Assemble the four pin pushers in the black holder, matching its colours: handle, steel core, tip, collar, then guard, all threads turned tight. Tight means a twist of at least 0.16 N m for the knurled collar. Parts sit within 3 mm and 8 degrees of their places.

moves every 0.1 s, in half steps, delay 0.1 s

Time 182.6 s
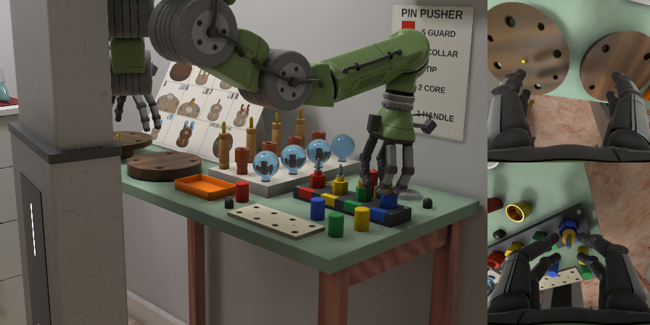C514 R566594568487599492552500415027t518479647i518521646m482521647r482479646e511536528 L427585677500600500578500437126t518574647i518426647m482426647r482574647e439544604

R504498492500434500500t500504499i500498500m500497500r500502500
R502500495499462498500t500506499i500492500m500495500r500508500
R501500496500484500500i500491500m500495500r500510500
Rt500504500i500499500m500495500r500505500
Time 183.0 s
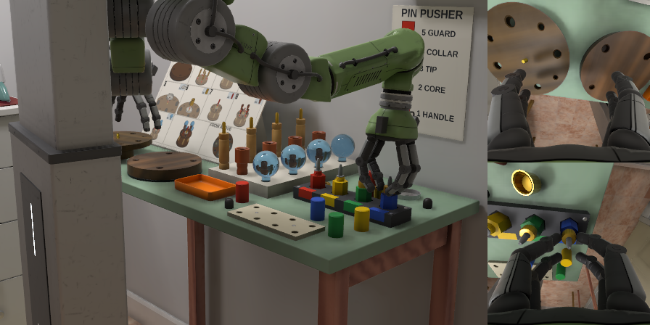C514 R566594567491599488577500436020t518482646i518518647m482518647r482483647e511534528 L427585677500600500577500437126t518574647i518426647m482426647r482574647e439544604

R499498498502500499500t500499500i500502500m500495500r500504500
Rt500502499i500494498m500497499r500503499
R499500498500500500500t500508497i500483494m500489495r500512495
Rt500515494i500477491m500482491r500519491
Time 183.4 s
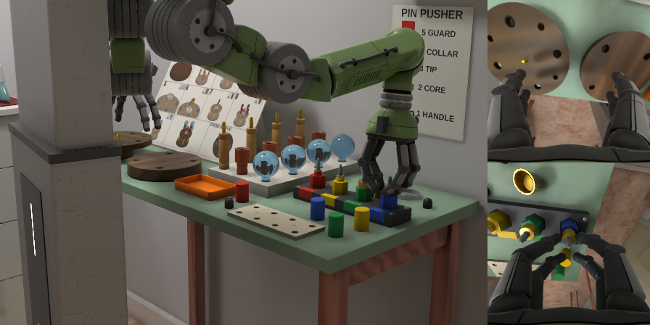C514 R566594567491599489577500437020t518482647i518518647m482513646r482489646e510534528 L427585677500600500577500437126t518574647i518426647m482426647r482574647e439544604

Rt500517493i500476490m500482491r500519491
R497498499500504500500t500518493
R496498501500526500500t500517493
R495500504500552500500r500513493
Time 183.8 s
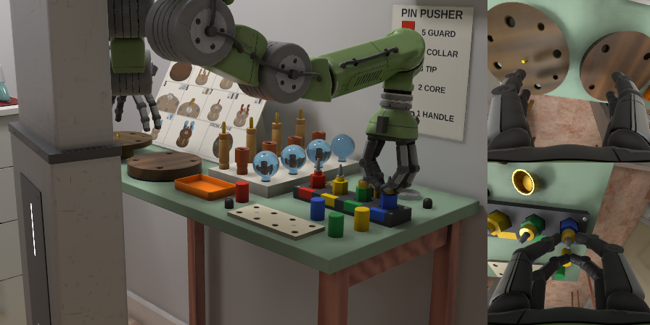C514 R566594567490599489575500434017t518484646i518516647m482507643r482496643e511534528 L427585677500600500577500437126t518574647i518426647m482426647r482574647e439544604

R494500506500578500500i500476489
R493498511500598500500
R494498513500608500500
R498500511500610500500
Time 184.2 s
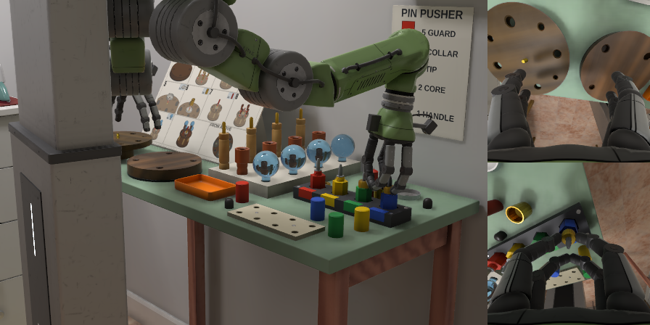C514 R565594569485599497522500402017t518484646i518517647m482507643r482496643e511537528 L427585677500600500577500437126t518574647i518426647m482426647r482574647e439544604

R502500512500610500500
R504498511500610500500
R506498511500610500500
R508500510500612500500
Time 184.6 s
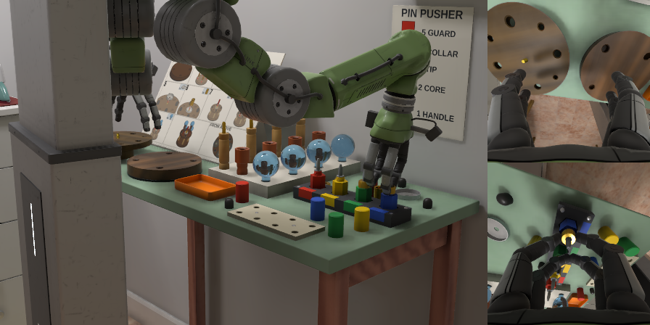C514 R566594573488599509442500418017t518484646i518517647m482507643r482496643e510544526 L427585677500600500577500437126t518574647i518426647m482426647r482574647e439544604

R511500507500612500500
R511500502500610500500
R513500500500610500500
R512498498500610500500
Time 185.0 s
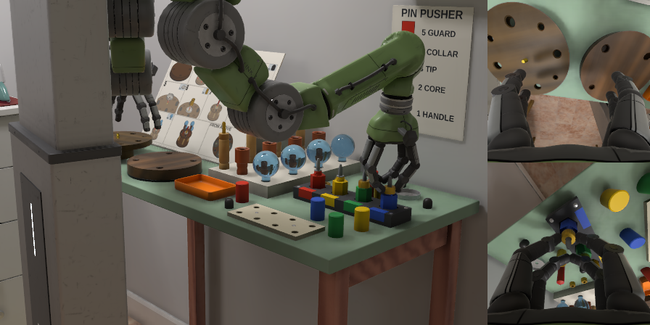C514 R569594574498599515401500488017t518484646i518516647m482507643r482496643e507549524 L427585677500600500577500437126t518574647i518426647m482426647r482574647e439544604

R511498496500612500500
R512500492500612500500
R509500490500610500500
R509498488500610500500
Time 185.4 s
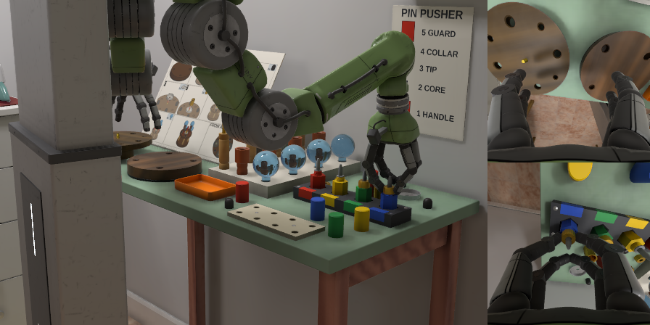C514 R572594573511599510432500573017t518484646i518516647m482507643r482496643e505553523 L427585677500600500577500437126t518574647i518426647m482426647r482574647e439544604

R505498485500610500500
R501500485500610500500
R499500485500610500500
R497498486500610500500
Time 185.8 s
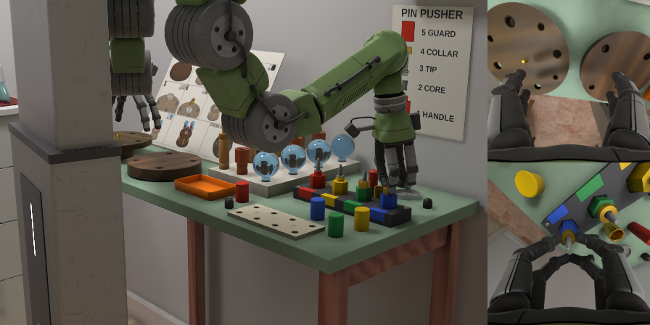C514 R573595570515599500498500600017t518484646i518516647m482507643r482496643e505554524 L427585677500600500577500437126t518574647i518426647m482426647r482574647e439544604

R495500485500610500500
R493500486502610499500
R489500487500610500500
R486498490500610500500
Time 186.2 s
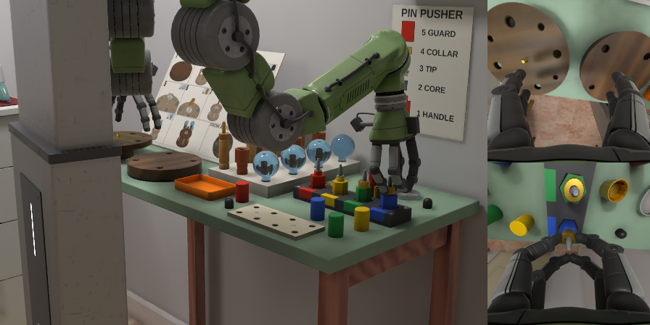C514 R572595567510599489573500568017t518484646i518516647m482507643r482496643e507554527 L427585677500600500577500437126t518574647i518426647m482426647r482574647e439544604

R485500495500610500500
R486500496500606500500t500512495i500481492m500490495r500510495
R489498498500588500500t500504499i500493498m500496499r500504499
R491500499500566500500t500499500i500501500m500501500r500499500
